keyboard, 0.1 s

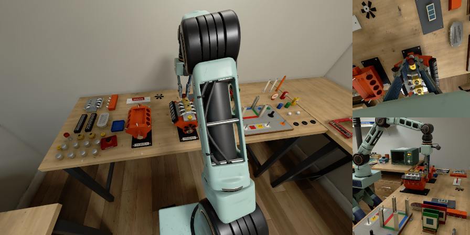R 42 425 607, 0 100 -1, 99 0 15, 22. Base. Camera 1393, 0 71 70, 100 0 0

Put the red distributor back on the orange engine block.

> z14
